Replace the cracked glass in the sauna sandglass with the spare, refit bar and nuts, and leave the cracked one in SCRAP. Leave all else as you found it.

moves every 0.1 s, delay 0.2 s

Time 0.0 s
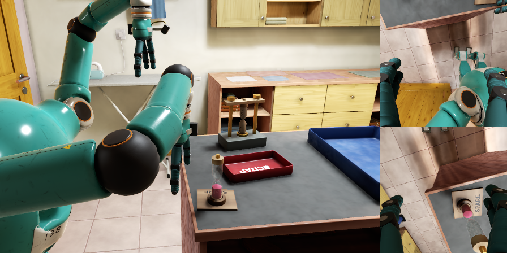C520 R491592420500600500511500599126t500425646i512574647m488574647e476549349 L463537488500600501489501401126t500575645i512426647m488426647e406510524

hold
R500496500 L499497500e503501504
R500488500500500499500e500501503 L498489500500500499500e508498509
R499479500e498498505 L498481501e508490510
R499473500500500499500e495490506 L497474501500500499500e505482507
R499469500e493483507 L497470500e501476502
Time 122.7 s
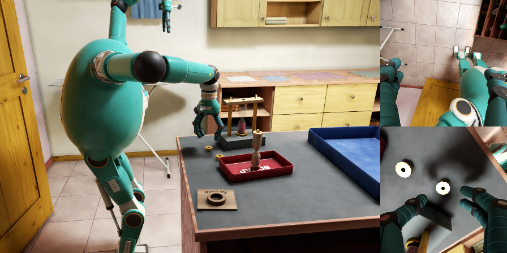C520 R516608523500600500419500558051t500465646i512534647m488534647e471533466 L468515685500600501517501401126t500575645i512426647m488426647e401483703

hold
R501501500t500504500i500495500m500496500
R502507499t500505500m500495500
R502515499t500505500i500495500m500495500
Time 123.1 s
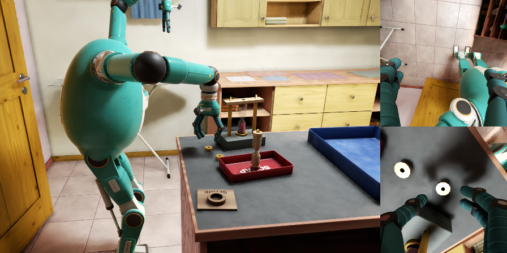C520 R516609523500600500419500558050t500466646i512533647m488533647e471533466 L468515685500600501517501401126t500575645i512426647m488426647e401483703

R502521499t500505500i500494500m500495500
R502521499t500503499i500497499m500498499
R501518499t500512497i500491498m500491498
R500513500t500503499i500497499m500497499
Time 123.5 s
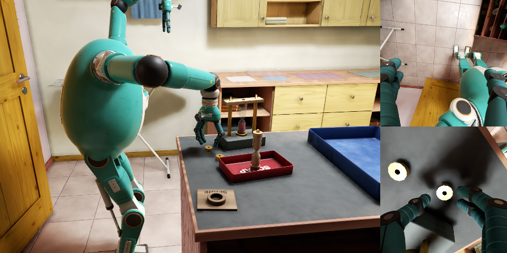C520 R517615523500600500419500558039t500471646i512527647m488528647e472536466 L468515685500600501517501401126t500575645i512426647m488426647e401483703

R500507500t500509498i500493499m500493499
R500502500t500496502i500502501m500501501
Rm500502501
hold
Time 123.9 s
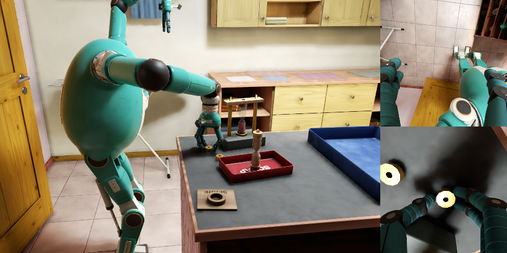C520 R517620523500600500419500558025t500479644i512521645m488522645e473539467 L468515685500600501517501401126t500575645i512426647m488426647e401483703

Rt500503500i500497500m500497500
Rt500505500i500495500
Rt500505500m500496500
Rt500504500i500496500m500496500
Rt500503500i500497500m500496500
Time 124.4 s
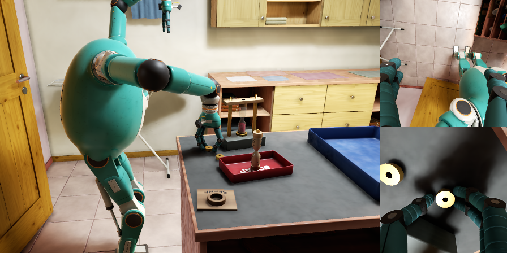C520 R517620523500600500419500558027t500477645i512522646m488522646e473539467 L468515685500600501517501401126t500575645i512426647m488426647e401483703

Rt500509497i500494498m500495498
Rt500516493i500489496m500489496
Rt500518492i500487495m500488495
R500499500t500516493i500488496m500488496
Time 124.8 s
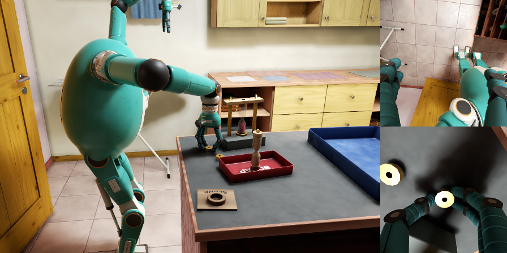C520 R517620523500600500419500558022t500480646i512519647m488520646e473539467 L468515685500600501517501401126t500575645i512426647m488426647e401483703

R500492500500499500500t500515494i500487496m500487496
R500482500500497500500
R500471500500491500500t500516494
R500463501500486500500
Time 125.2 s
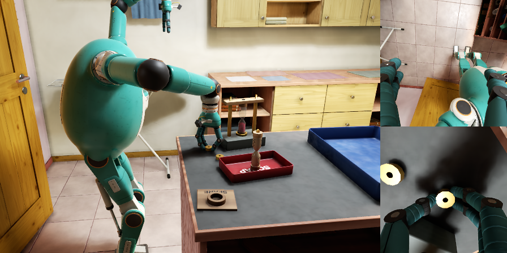C520 R517618523500600500418500558019t500482645i512518646m488520646e472537466 L468515685500600501517501401126t500575645i512426647m488426647e401483703

R500458500500483500500
R499456500500482500500
R499456500500482500500t500514495i500488496m500488496
R500455501500482500500i500489496
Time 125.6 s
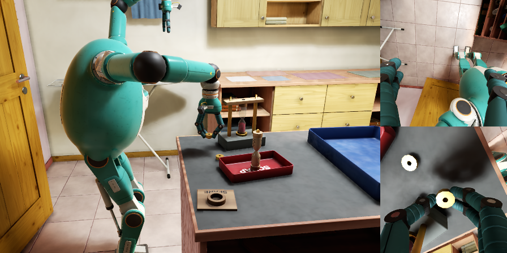C520 R517604523500600500409500542019t500482645i512518646m488520646e470532466 L468515685500600501517501401126t500575645i512426647m488426647e401483703

R500456500500482501500t500513495m500489496
R501456501500481501500e500486503
R505457504500482500500i500490496
R510459508500482500500
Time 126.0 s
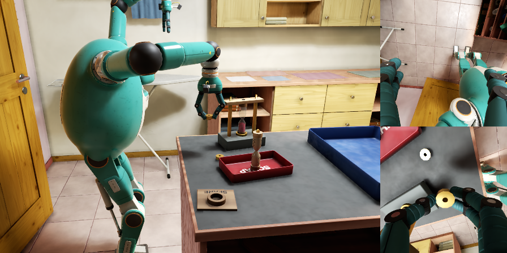C520 R517585523500600500401500516020t500482645i512518646m488520646e468526466 L468515685500600501517501401126t500575645i512426647m488426647e401483703

R518466514500482500500t500512495i500490497m500490497
R525475520500482500500
R530485524500482500500t500513495m500489497
R531493525499483500500
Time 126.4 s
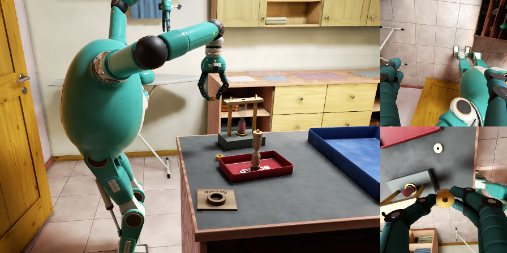C520 R522567527500600501401500486020t500482645i512518646m488520646e477523472 L468515685500600501517501401126t500575645i512426647m488426647e401484703

R526498520499486500500
R518499514500490500500
R511500508500494499500
R506500505500497499500t500512496m500490497
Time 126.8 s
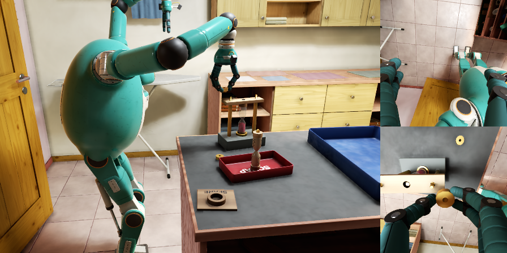C520 R533564536500600500406500465020t500482645i512518646m488520646e487525481 L468515686500600501517501401126t500575645i512426647m488426647e401484703

R503500503
hold
hold
Rt500511496i500491497m500491497
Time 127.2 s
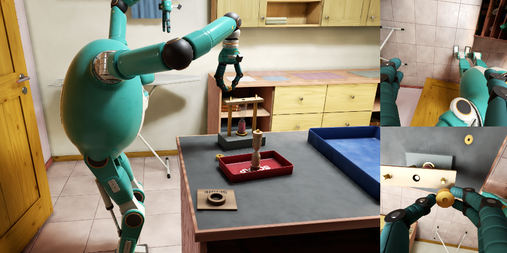C520 R536563539500600500409500459020t500482645i512518646m488520646e490526484 L468515685500600501517501401126t500575645i512426647m488426647e401484703

R500500498500499500500i500492497
R503503494500496500500t500510496
R505505490500492500500
R505508490500491500500
R504509493500492500500
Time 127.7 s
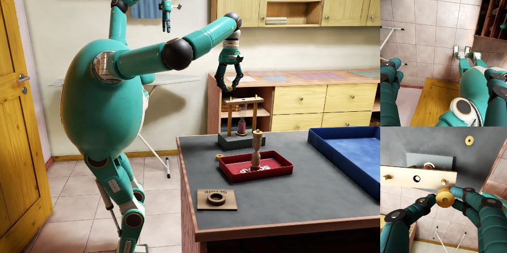C520 R537564538500600500410500456020t500481645i512518646m488520646e489527483 L468515686500600501517501401126t500575645i512426647m488426647e401484704

R502506497500495500500
Rt500512496i500491497m500490497
hold
hold
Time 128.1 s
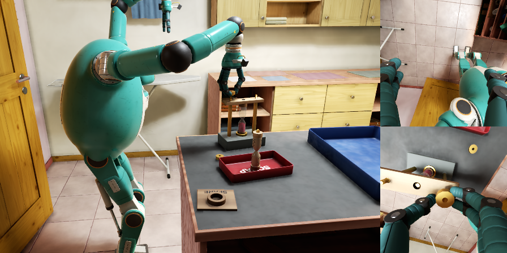C520 R539567535500600500415500447020t500481645i512518646m488519646e489528482 L468515685500600501517501401126t500575645i512426647m488426647e401484704

hold
R500501500
R500503501
R500505501
R500505500
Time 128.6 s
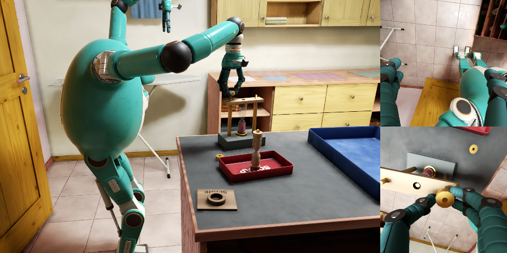C520 R539568535500600500415500447020t500481645i512518646m488519646e489528482 L468515685500600501517501401126t500575645i512426647m488426647e401484704

R500505500
R500506499t500510496i500492497m500491497
R500506500
R500504500e499498499
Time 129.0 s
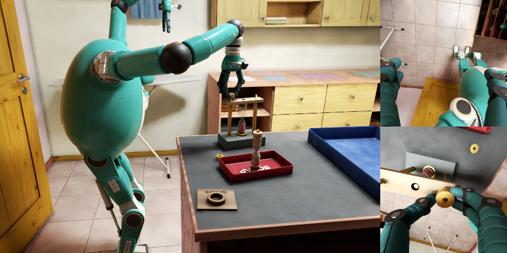C520 R538570535500600500415500447020t500481645i512518646m488519646e489529482 L468515686500600501517501401126t500575645i512426647m488426647e401484704

hold
Rt500512496i500491497
hold
hold
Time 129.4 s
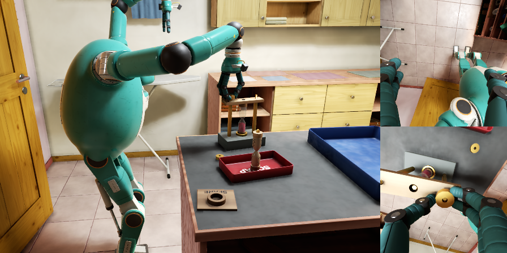C520 R538571535500600500415500447020t500481645i512518646m488519646e488529482 L468515686500600501517501401126t500575645i512426647m488426647e401484704

R501500499500505500500
R501501500500514500500
R500501500500526500500
R500502500500537500500
R500502500500544500500
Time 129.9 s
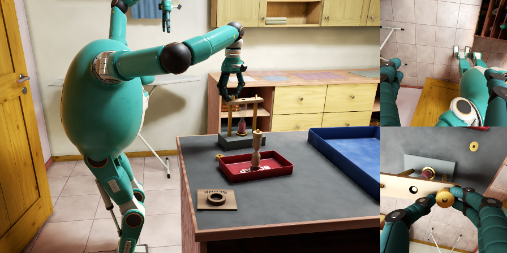C520 R539571535500600500410500455020t500482645i512518646m488520646e488529482 L468515686500600501517501401126t500575645i512426647m488426647e401484704

R500501500500545500500t500510496i500492497
R500501500500545500500
R500501500501546500500
R500500500501546500500t500512496
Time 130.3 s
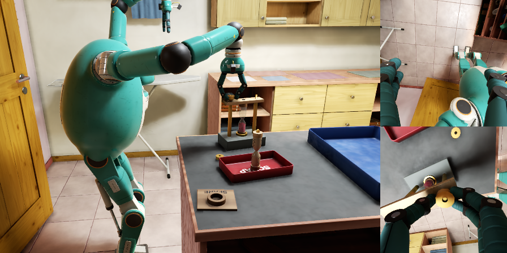C520 R538572535500600500401500514020t500481645i512518646m488519646e488528482 L468515685500600501517501401126t500575645i512426647m488426647e401484704

R500500501500546500500t500513495i500491497m500490496
R500501501500546500500
R500500501500546500500
R499500500500546500500i500490497m500489497
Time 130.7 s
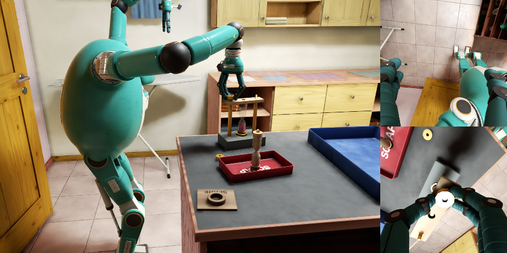C520 R538572535500600500438500578020t500481645i512518646m488519646e488528481 L468515685500600501517501401126t500575645i512426647m488426647e401484704

R500500500500546500500t500514495
R500501501501546500500
R500501501501546500500
R500501500500546500500i500491497
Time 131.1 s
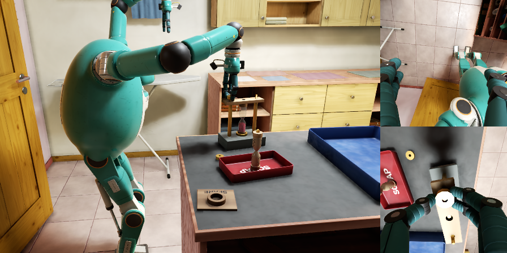C520 R538572535500600500492500600020t500481645i512518646m488519646e488528481 L468515685500600501517501401126t500575645i512426647m488426647e401484704

R500501500500546500500t500513495m500490496
R500501501500546500500
R500500501500545500500
R500500500500546500500m500490497
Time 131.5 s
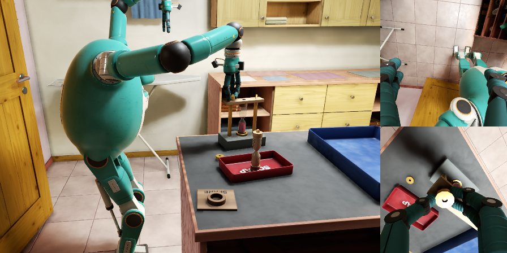C520 R538572535500600500563500578020t500481645i512517646m488519646e488528481 L468515686500600501517501401126t500575645i512426647m488426647e401484704

R501501500501546500500
R501500500501546500500
R501500500500546500500
R501500500500546500500
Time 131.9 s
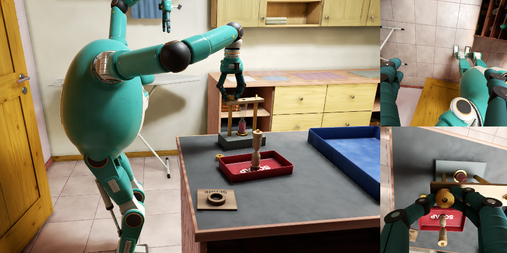C520 R538572535500600500596500529020t500481645i512517646m488519646e488527481 L468515686500600501517501401126t500575645i512426647m488426647e401484704

R501500500500546500500
R501501500500545500500
R501501500500545500500
R501500500500546500500
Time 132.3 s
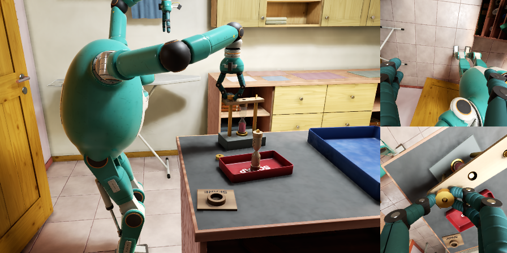C520 R538572536500600500593500463020t500481645i512517646m488519646e488527482 L468515686500600501517501401126t500575645i512426647m488426647e401484704

R501501499500546500500
R501501499500546500500
R501501499500546500500
R501501499500546500500
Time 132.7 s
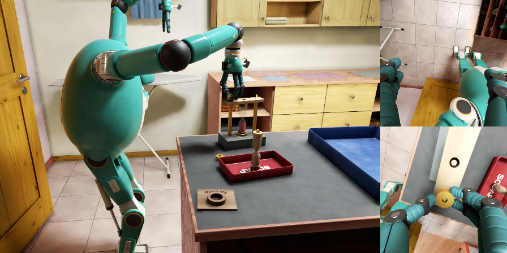C520 R538572536500600500550500413020t500481645i512517646m488519646e488527482 L468515686500600501517501401126t500575645i512426647m488426647e401484704

R501501499500546500500
R501501499500539500500
R500501499500522500500
R500501499500507500500
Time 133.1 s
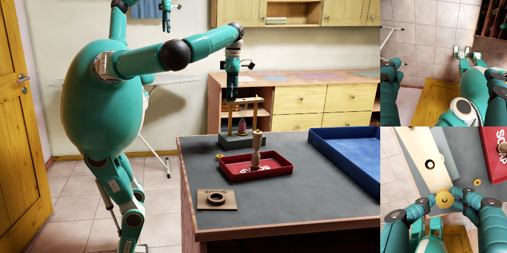C520 R538572536500600500477500403020t500481645i512517646m488519646e488526482 L468515686500600501517501401126t500575645i512426647m488426647e401484704

hold
hold
R500501501500499500500t500508497i500495498m500494498
R500501501499498500500t500501500i500499500m500499500
R500501501499496500500t500499500i500501500m500501500
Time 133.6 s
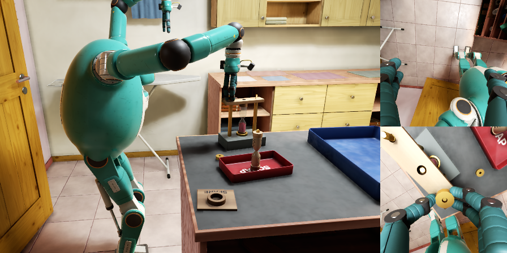C520 R538572536500600500465500406020t500481645i512517646m488519646e488526482 L468515686500600501517501401126t500575645i512426647m488426647e401484704

R500501501500491500500t500497500i500502500m500502500
R499501501500473500500t500496500i500503500m500504500
R499501501500453500500i500503500e500501500
R499500501500444500500i500503500m500502500
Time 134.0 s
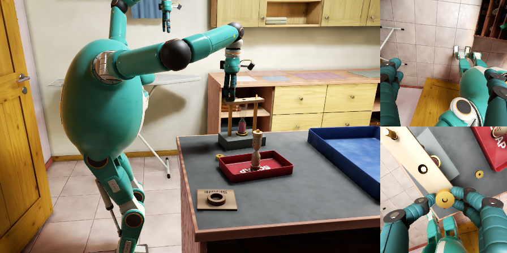C520 R538572536500600500476500403024t500479645i512520646m488521646e488527482 L468515685500600501517501401126t500575645i512426647m488426647e401484704

R499499500500442500500m500499500
R499500500500442501500t500498500m500499500
R500500499500442501500i500501500m500501500e500501500
R500500499500442500500
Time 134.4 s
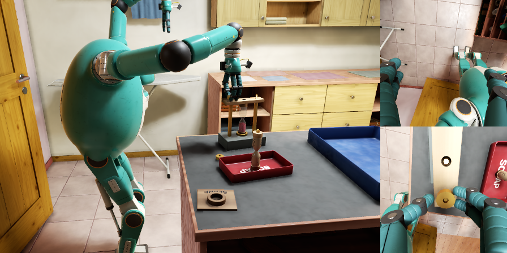C520 R538572536500600500554499416030t500476646i512523646m488523646e488528482 L468515686500600501517501401126t500575645i512426647m488426647e401484704

R499500499500442500500i500501500
R499501499500441500500
R500500500500442500500
R501500499500442500500e500501500
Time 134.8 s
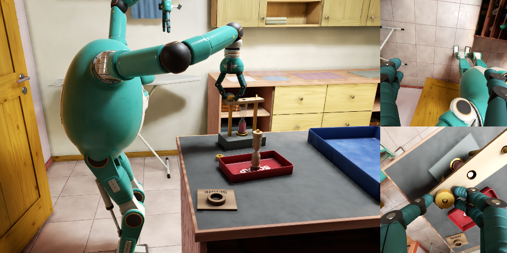C520 R538572536500600500597500475032t500475646i512524646m488524646e488528482 L468515685500600501517501401126t500575645i512426647m488426647e401484703

R501500499500442500500
R500499499500442500500
R500501500500442500500
R501501500500441500500
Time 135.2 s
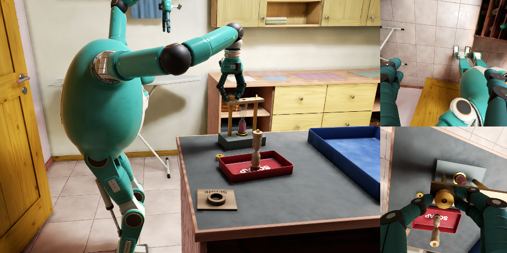C520 R538572535500600500576500565032t500474646i512524646m488524646e488530481 L468515685500600501517501401126t500575645i512426647m488426647e401483703

R501500500500442500500e501500501
R501500500500441500500
R501499500500442500500
R501500500500442500500
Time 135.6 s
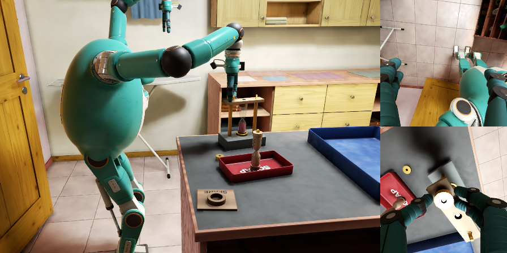C520 R538572535500600501510499600033t500474646i512524646m488524646e489531482 L468515685500600501517501401126t500575645i512426647m488426647e401483703

R501500500500442500500
R501501500500442500500
R500500501500441499500e501500501
R500500501500442499500
